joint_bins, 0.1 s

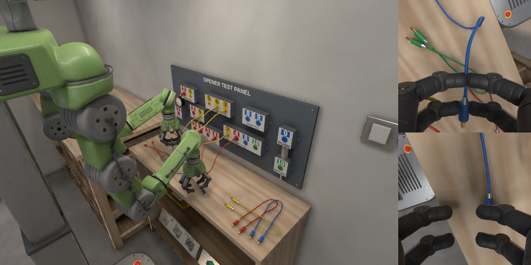R joints -13 0 4 106 125 141 156, 419 -121 50, 0 -1 -100, 95 -31 0, 24, tips 19 -20 130, 18 20 131, -18 20 130, -18 -20 130. L joints -9 -12 59 64 123 144 103, 485 132 135, -1 1 -100, -87 50 1, 0, tips 19 7 129, 18 -4 130, -18 -11 129, -18 12 129. Torso joints 761. Base. Camera -52 -753 805, 54 67 -51, 76 -65 -6

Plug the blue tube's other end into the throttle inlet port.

128 128 128 128 128 128 128 49 128 128 128 128 128 128 128 128 128 128 128 128 125 130 127 128 128 128 131 0 128 128 128 128 128 128 128 128 128 128 128 128 128 128 133 128
